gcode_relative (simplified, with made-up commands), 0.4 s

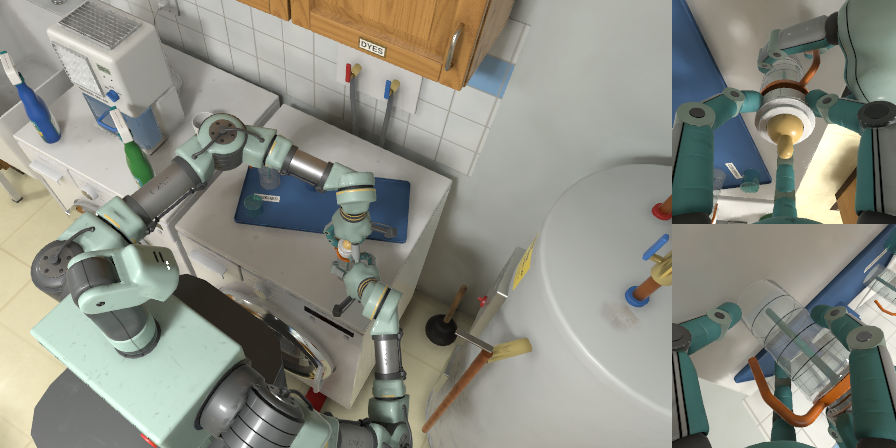R 499 -83 63, 43 60 -67, 38 55 74, 67, tips 0 -50 147, 33 17 152, -34 18 152. L 511 -70 144, 0 0 -100, -70 -71 0, 46, tips 0 30 146, 25 -15 145, -30 -15 146. Base. Camera -41 -389 1252, 45 29 -85, 58 -81 2

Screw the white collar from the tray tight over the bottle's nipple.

T1 G91 G1 X0.0 Y0.0 Z0.0 A0.0 B0.0 C0.0 S51.9
T2 G91 G1 X-0.3 Y0.1 Z-0.4 A0.1 B0.0 C-23.4 S30.9
T2 M100 (index) 0.7 0.7 1.0
